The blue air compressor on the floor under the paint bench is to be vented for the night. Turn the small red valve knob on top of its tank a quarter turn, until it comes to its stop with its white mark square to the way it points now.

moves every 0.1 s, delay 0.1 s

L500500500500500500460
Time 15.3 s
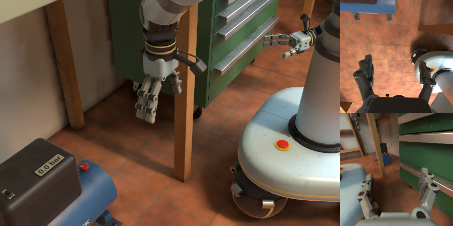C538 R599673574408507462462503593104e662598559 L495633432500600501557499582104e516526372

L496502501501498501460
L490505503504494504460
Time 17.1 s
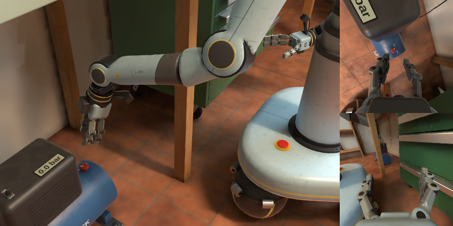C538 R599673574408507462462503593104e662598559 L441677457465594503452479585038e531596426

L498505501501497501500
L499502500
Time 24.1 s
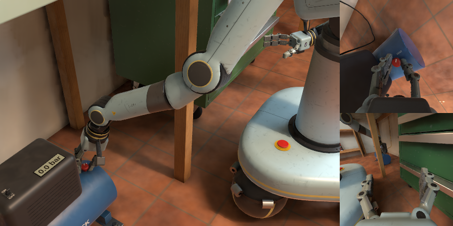C538 R599673574408507462462503593104e681605557 L435707456464593502591535524023e521612436

hold
hold
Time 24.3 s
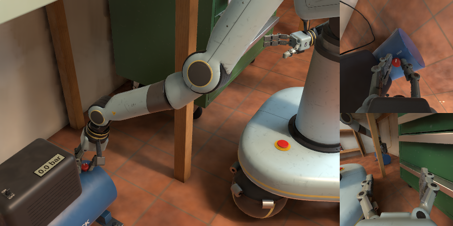C538 R599673574408507462462503593104e681605557 L435707456464593502591535524023e521612436

hold
L500500500
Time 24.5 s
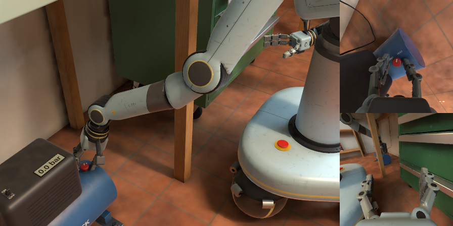C538 R599673574408507462462503593104e681605557 L435707456464593502591535524043e521612436

hold
L500498500
L503492500
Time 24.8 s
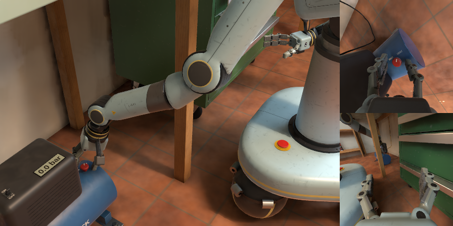C538 R599673574408507462462503593104e681605557 L435707456464593502591535524046e521612436

L508483500
L515471501
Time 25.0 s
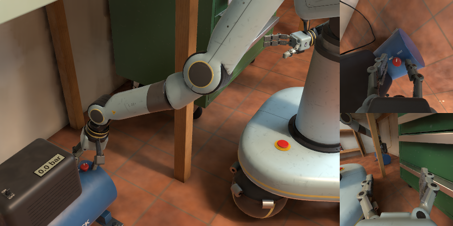C538 R599673574408507462462503593104e681605557 L435706457464593502591535524046e522612435

L521462502500501499500
L526458503
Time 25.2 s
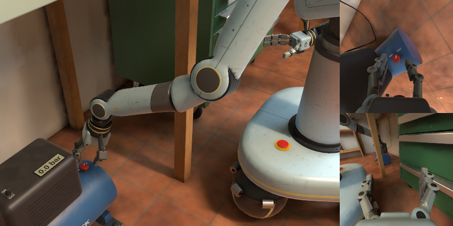C538 R599673574408507462462503593104e681605557 L438700457463593502591535524046e527614429

L528461504500500498500
L526468504
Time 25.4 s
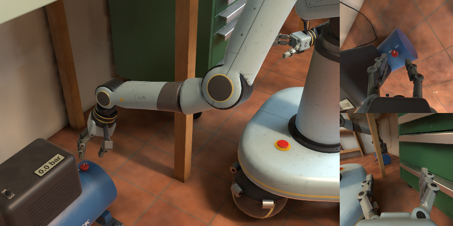C538 R599673574408507462462503593104e681605557 L443691457464593502591535523046e533615423

L521476504500500498500
L513487502
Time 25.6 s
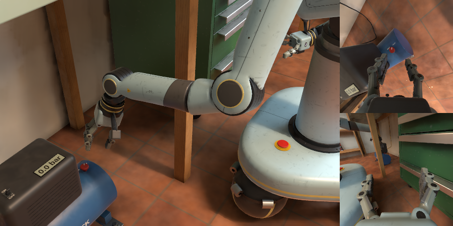C538 R599673574408507462462503593104e681605557 L449684458465594502591534524046e537615418

hold
hold
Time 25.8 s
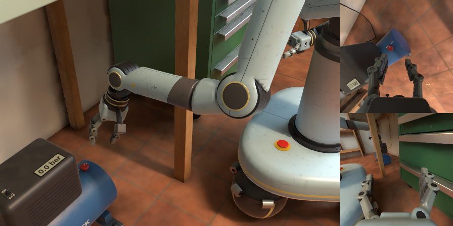C538 R599673574408507462462503593104e681605557 L452681458465594502591533523046e539615416

hold
hold
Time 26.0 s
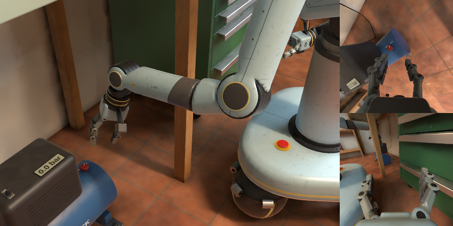C538 R599673574408507462462503593104e681605557 L452681458466594502591533523046e539615416

hold
hold
